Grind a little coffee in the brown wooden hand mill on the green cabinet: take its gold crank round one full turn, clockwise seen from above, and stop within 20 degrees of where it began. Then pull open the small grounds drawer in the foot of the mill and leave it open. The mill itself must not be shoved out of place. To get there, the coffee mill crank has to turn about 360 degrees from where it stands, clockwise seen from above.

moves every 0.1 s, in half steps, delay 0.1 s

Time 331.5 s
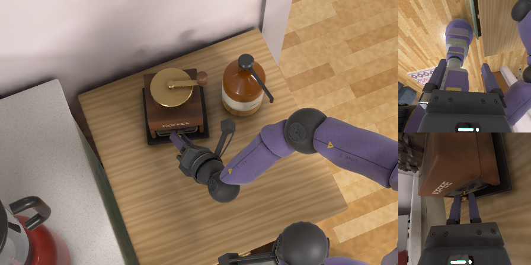C570 R480820359447542574569572508015e543761338 L529752279500600500502500600068e531713224

R507518481
R507518473
R508516464
R509516460
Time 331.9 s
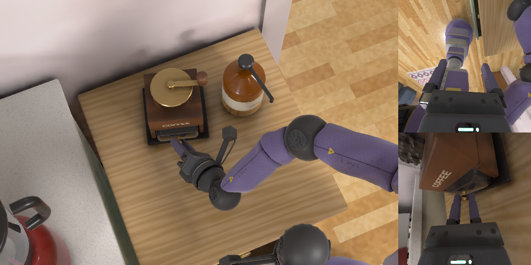C570 R480820354447541574569572509015e542762336 L529753279500600500503500600068e531714224

R510514457
R510512455
R509510460
R507508469
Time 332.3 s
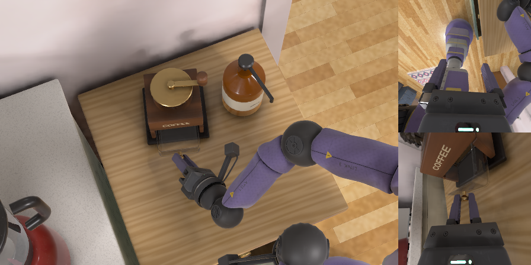C570 R481820344447542574569572509015e540763333 L528753279500600500502500600068e531714224

R505508482
R504504493
R502500499
R502498499
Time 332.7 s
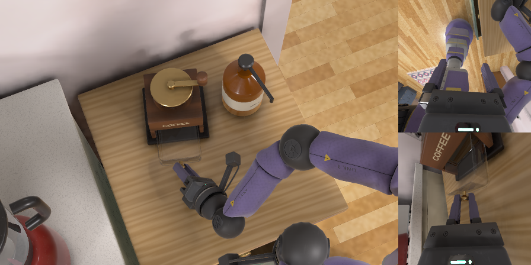C570 R482820342447542574570571509015e540763333 L528753279500600500502500600068e531713224

hold
hold
R502498499500500500512
hold
hold
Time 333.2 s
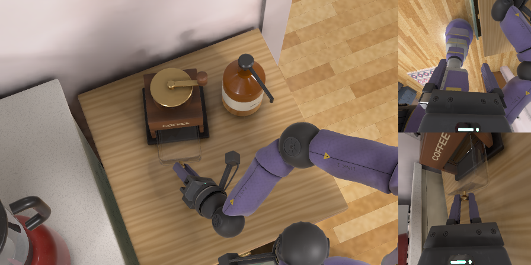C570 R482820342448543573570571508020e540762333 L528753279500600500502500600068e531713224

hold
hold
hold
R507494494e494494493
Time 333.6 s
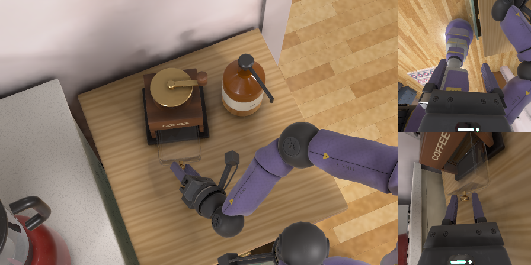C570 R481820342448543573570571508027e540762333 L528753279500600500502500600068e531713224

R511492488
R518484478500500500512
R527474465
R528460462500500500534
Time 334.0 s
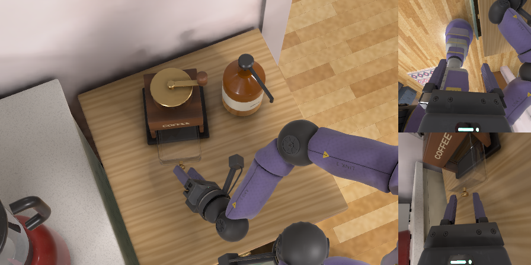C570 R485817337448544573570571508039e540760334 L528753279500600500502500600068e531713224

R524444468
R516434478500500500515
R507430489
R504438499
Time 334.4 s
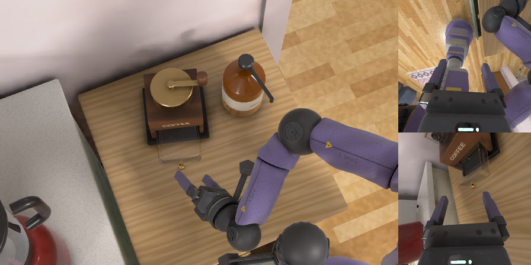C570 R488803333447544573570571508068e540754338 L528753279500600500502500600068e531713224

R502456501
R500476500
R499488498
hold
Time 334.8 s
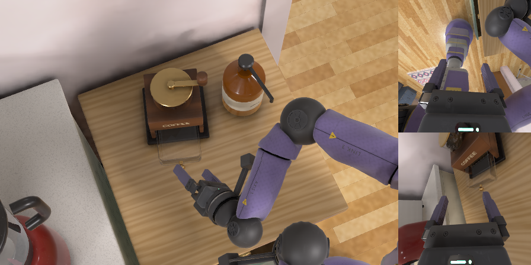C570 R488797333448544573570571508068e540750340 L528753279500600500502500600068e531713224

hold
R504498499
hold
hold
hold
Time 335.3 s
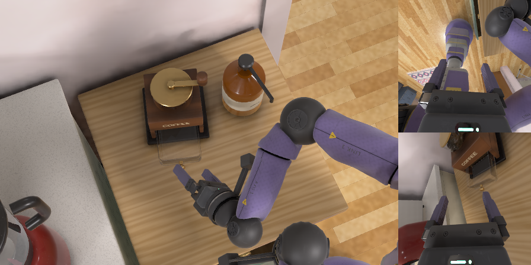C570 R488797333448544573570571508068e540750340 L528753279500600500502500600068e531713224

hold
hold
hold
hold
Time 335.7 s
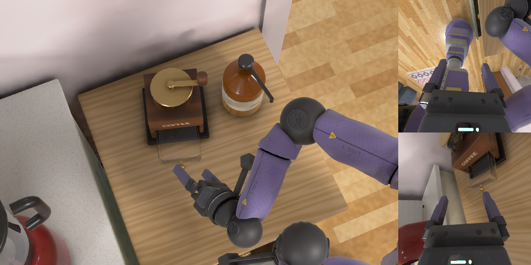C570 R488797333448544573570571508068e540750340 L528753279500600500502500600068e531713224

hold
hold
hold
hold
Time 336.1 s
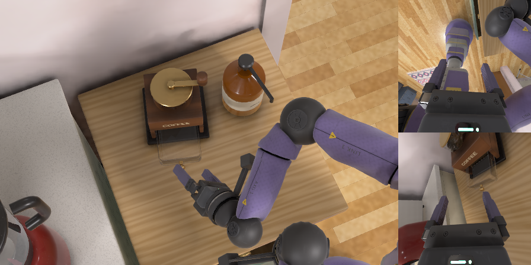C570 R488797333448544573570571508068e540750340 L528753279500600500502500600068e531713224

done
